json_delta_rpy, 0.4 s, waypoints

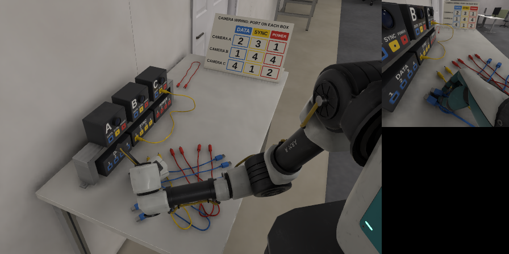R 361 -548 16, 38 -39 -84, -72 -69 0, 5, tips 15 31 125, 16 59 127, 6 43 74, -10 40 66, -21 39 60. Base. Camera 335 115 722, -15 -77 -62, -98 19 1

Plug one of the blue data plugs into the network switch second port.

{"arm": {"position": {"x": -0.8, "y": -1.5, "z": -3.2}, "rotation": {"roll": 0.0, "pitch": 0.3, "yaw": -0.1}, "grip": 0.00, "thumb": {"thumb_x": 2.1, "thumb_y": 23.3, "thumb_z": -7.7}, "index": {"index_x": 3.8, "index_y": -23.6, "index_z": -9.0}, "middle": {"middle_x": 0.0, "middle_y": 0.0, "middle_z": -3.0}, "ring": {"ring_x": 0.0, "ring_y": 0.0, "ring_z": -3.0}, "little": {"little_x": 1.0, "little_y": 0.0, "little_z": -3.0}}}
